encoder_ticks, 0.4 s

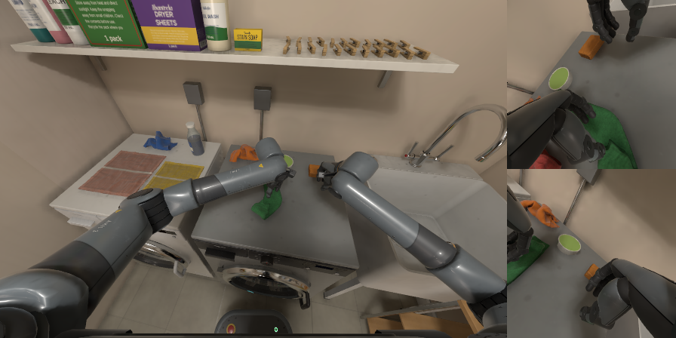R joints 12 55 -25 119 28 -71 49, 559 -273 958, 1 1 -100, 100 -8 0, 28, tips 17 24 124, 26 69 125, 6 69 125, -15 69 121. L joints 57 19 -62 86 48 -81 40, 545 -75 924, -31 18 -93, -80 48 36, 47, tips 17 -15 123, 26 -79 125, 6 -79 125, -15 -79 121. Torso joints 721. Base. Head 0 46. Camera 131 1 1477, 70 0 -72, 0 -100 0
2182,2674,1760,3404,2367,1239,2608,28,17,24,124,26,69,125,6,69,125,-15,69,121,2691,2262,1340,3031,2596,1123,2508,47,17,-15,123,26,-79,125,6,-79,125,-15,-79,121,721,0,0,2048,2049,2569

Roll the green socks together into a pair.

2183,2673,1759,3405,2366,1238,2608,28,17,24,124,25,69,125,6,69,125,-15,70,121,2621,2344,1333,3178,2511,1186,2517,50,17,-14,123,27,-80,125,6,-80,125,-16,-80,121,721,0,0,2048,2049,2569
